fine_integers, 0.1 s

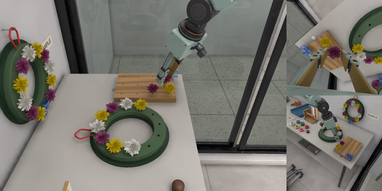R 734 -591 129, 29 -28 -91, 69 73 -1, 52. Base. Camera 812 238 655, 2 -80 -61, -100 -2 -1
73399,-59124,12949,10157,25559,-2279,5225,0,0,0

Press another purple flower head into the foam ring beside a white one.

74904,-53398,12949,8155,26262,-1630,5261,-5,2,-1
